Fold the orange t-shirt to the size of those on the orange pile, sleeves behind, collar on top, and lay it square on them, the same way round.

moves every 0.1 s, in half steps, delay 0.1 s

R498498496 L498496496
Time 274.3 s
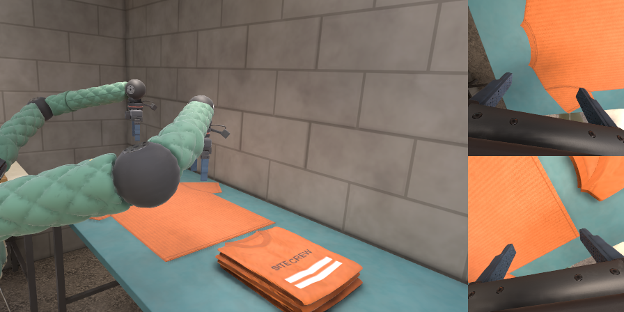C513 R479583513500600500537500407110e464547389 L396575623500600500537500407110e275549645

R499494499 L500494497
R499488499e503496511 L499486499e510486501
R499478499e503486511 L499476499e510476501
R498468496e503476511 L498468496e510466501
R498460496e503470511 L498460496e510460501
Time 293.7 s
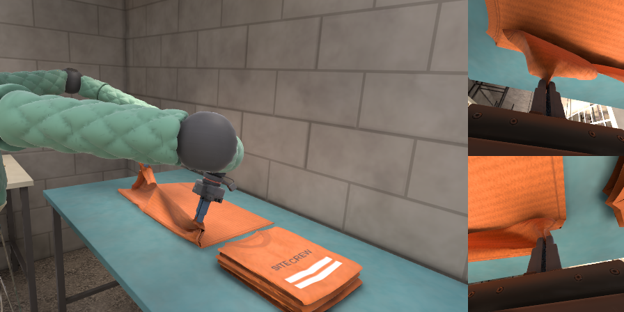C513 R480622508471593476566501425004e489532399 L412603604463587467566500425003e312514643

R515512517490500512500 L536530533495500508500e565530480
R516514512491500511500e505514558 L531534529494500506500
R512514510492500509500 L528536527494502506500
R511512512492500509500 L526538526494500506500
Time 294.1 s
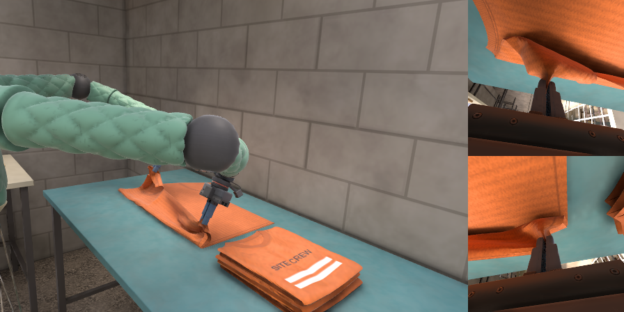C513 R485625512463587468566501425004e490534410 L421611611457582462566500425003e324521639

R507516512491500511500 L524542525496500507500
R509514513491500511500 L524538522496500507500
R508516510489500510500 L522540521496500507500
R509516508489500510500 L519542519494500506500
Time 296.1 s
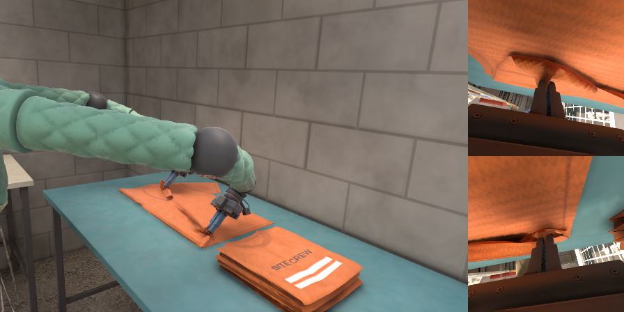C513 R488632515447571453566500425004e490542426 L428627618447571454566501424003e340537632

R489476488 L472452477e488482507
R486478489 L470452476e486478507
R484480488 L470454473e486482507
R484480485e501508506 L467456474501500498500e482484510
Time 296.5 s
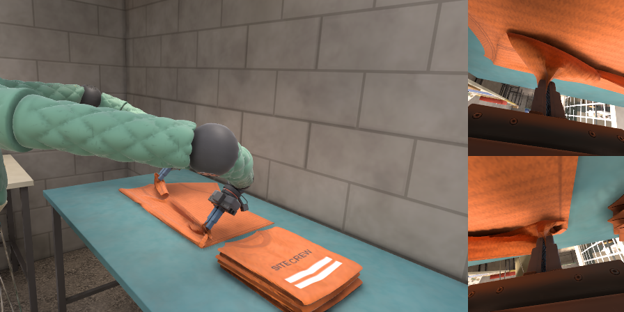C513 R486628512447571453566500425004e491540422 L423618613447571454566501425003e333530636

R484478485501500498500e500492496 L462454471e478482512
R481478485502500497500 L460452470501500498500e475478510
R480480483502502497500 L459458467502500497500e475482510
R479482481502502497500 L459460467502500497500e475486510
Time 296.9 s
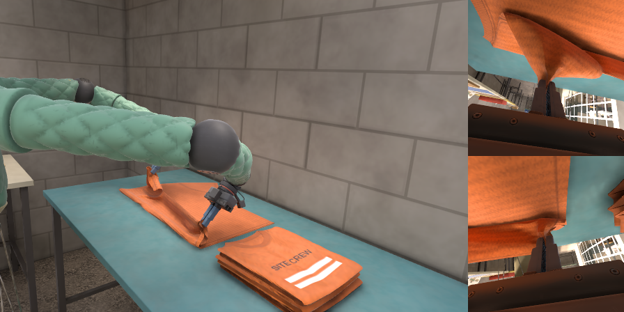C513 R483625509448572454566500425004e491537417 L415609606448573455565500424003e324523640

R477482480504500498500 L459460464502500497500e473480509
R475488477502500497500 L454464461
R475486477501500498500 L452464460501500498500
R470484476 L449468458
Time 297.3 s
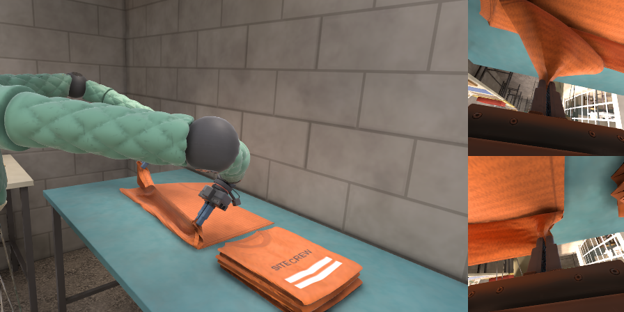C513 R479622505450574456566500425004e491536412 L407602599449574457565500424003e317519642

R467490474 L446474458e474494507
R468492472 L445478455e478490505
R471492474 L453482463
R488498490498500503500 L489498491498500503500
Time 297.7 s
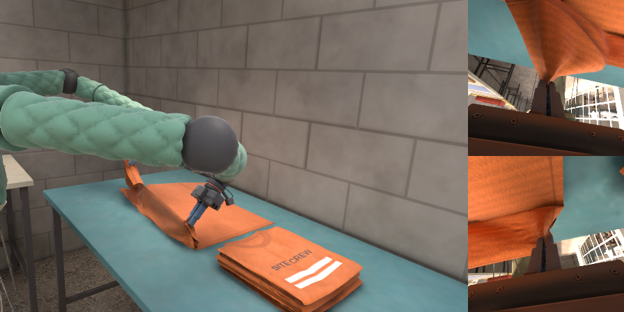C513 R472621499450574456566500425004e490535404 L395597589450575457565500424003e307514644

R507504507495500504500 L526516526496500507500
R520510517494500506500 L544528543493500507500
R520510520494500506500 L546530544494500506500
R516508515494500506500 L542530539497500505500e560534484
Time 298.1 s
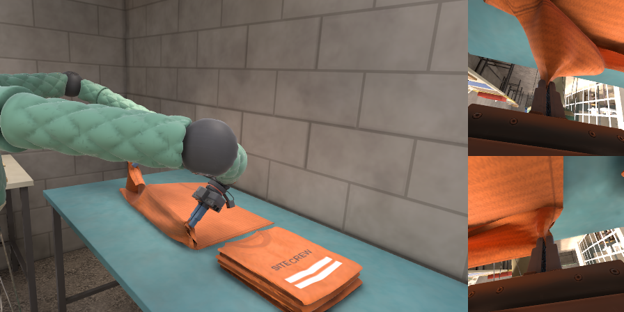C513 R475623501447570453566500425004e490537409 L403602596446570453566500425003e314520643

R511506512495500504500 L538530534497500505500e562528481
R511506509497500505500 L533534531497500505500
R511510509497500505500 L531540529497500505500
R513510513495500504500 L533542531495500504500
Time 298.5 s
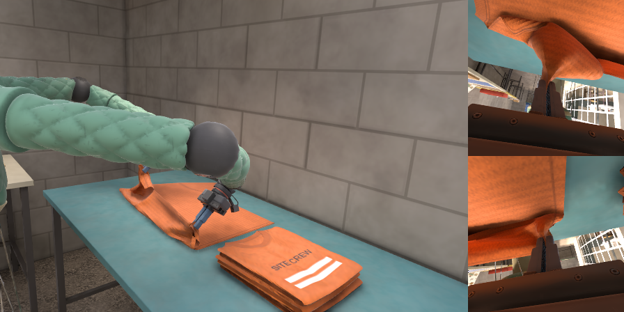C513 R478625504444567451566500425004e490539414 L411609603443566451566501425003e324525640

R511514512495500504500 L528544530496500502500
R510514511495500504500 L526544526498500503500
R508512510496500502500 L524540525498500503500e561544472
R507512507498500503500 L522542521497500505500e558542469
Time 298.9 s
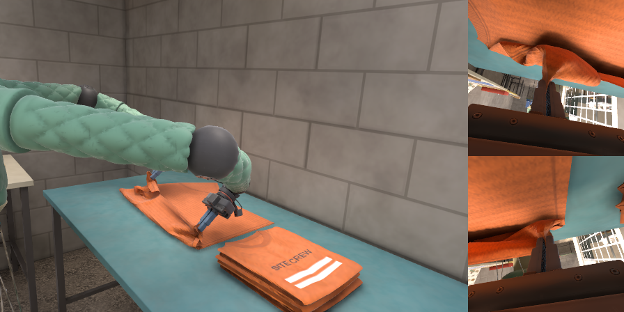C513 R481628506442563449566500425004e490541419 L417618608442564449566500425003e330532637

R510514506497500505500 L520542520497500505500
R507516507495500504500 L518542516498502503500
R505518508495500504500 L517544518498502503500
R506516506496500502500 L515544517496500502500
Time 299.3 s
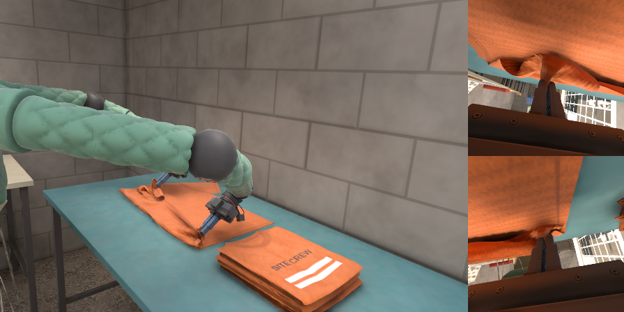C513 R483632508440560447566500425004e490544423 L422628612439560448566501424003e339539633

R506516506498500503500 L515542514496500502500
L506526509498500503500
hold
hold
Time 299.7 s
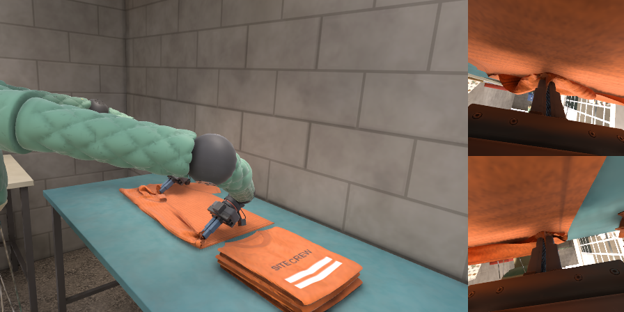C513 R484635509438558446566500425004e490546427 L425635615438557446566500425003e345547628

hold
hold
hold
hold
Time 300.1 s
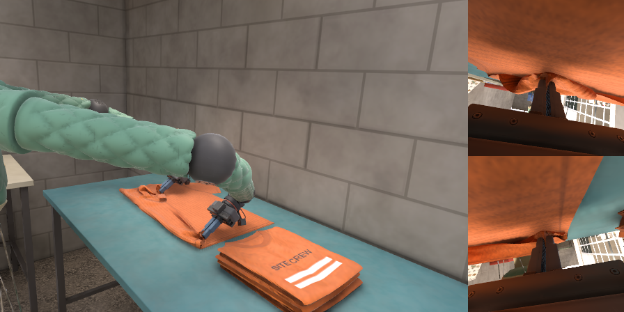C513 R484635509439558446566500425004e490546427 L425635615438557446566500425003e345547628

R495488497499500497508 L490478494502500497508e508494498
R493480496502500497490e501492513 L480456487503500495490e492478512
R489474495502500497500 L475444484503500495500e479470515
R489472495502500497500 L473446483503500495500e480474513
